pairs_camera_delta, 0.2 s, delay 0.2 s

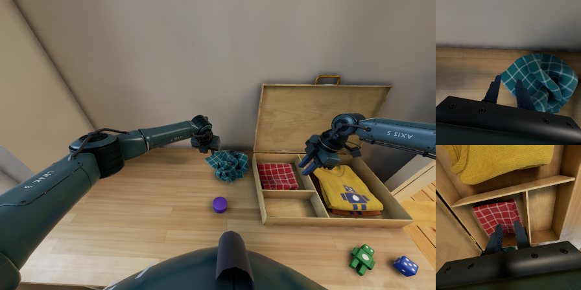R 315 86 592, -22 69 69, -2 70 -71, 25. L -42 30 745, 8 46 89, 97 16 -17, 31. Base. Head 4 42. Camera 1319, 0 -74 -67

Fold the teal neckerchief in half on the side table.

R: position x=+0 y=+0 z=+0 rotation rx=+0.0 ry=+0.0 rz=+0.0 | L: position x=-6 y=+2 z=+11 rotation rx=+1.1 ry=-6.4 rz=-6.2 | base forward=+0 left=+0 turn_left=+0.0 | head pan=-0.1 tilt=+0.0
